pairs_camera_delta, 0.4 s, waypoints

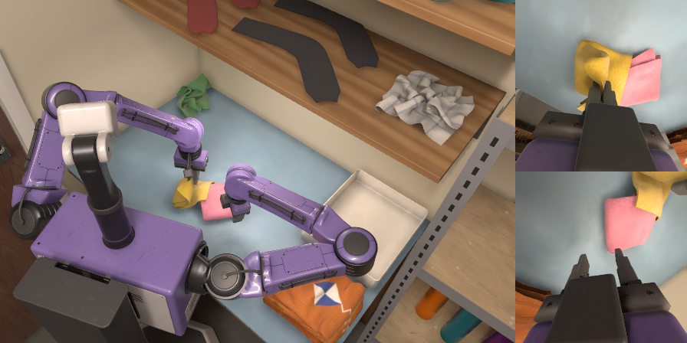R -69 116 1317, -12 43 89, -30 -87 38, 50. L -207 24 1412, -5 64 76, 99 15 -7, 8. Base. Camera 1189, 4 -64 -76

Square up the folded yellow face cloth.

R: position x=+15 y=+3 z=-2 | L: position x=+12 y=+8 z=+2 rotation rx=-0.1 ry=+0.4 rz=-0.4 grip=+33 | base forward=+0 left=+0 turn_left=+0.0
